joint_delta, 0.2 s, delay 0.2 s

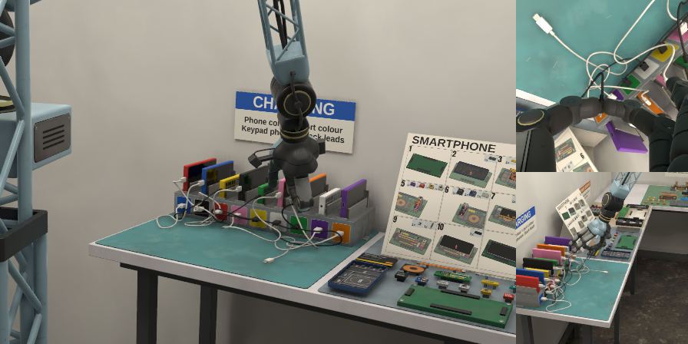R joints 60 49 19 107 24 6 -95, 619 -467 117, 42 -6 -91, 85 38 37, 0, tips 0 -13 158, 30 95 176, 0 10 161, -30 95 177. Torso joints 644. Camera -938 -542 495, 97 10 -20, 12 -99 5

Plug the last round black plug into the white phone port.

R488585486290392820336499t500512492i500500500m500481488r500500500
